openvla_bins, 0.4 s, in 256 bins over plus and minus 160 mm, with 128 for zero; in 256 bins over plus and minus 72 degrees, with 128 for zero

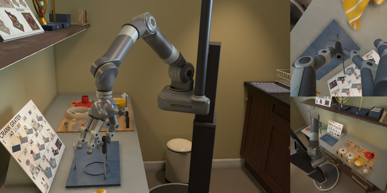R -164 173 1089, -4 96 26, -65 17 -74, 14, tips 0 -20 175, 30 95 176, 0 17 178, -30 94 177. Base. Camera 672, 3 -96 -28

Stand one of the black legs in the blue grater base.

128 141 131 128 128 128 0 128 128 128 128 128 128 128 128 128 128 128 128 128 128 128
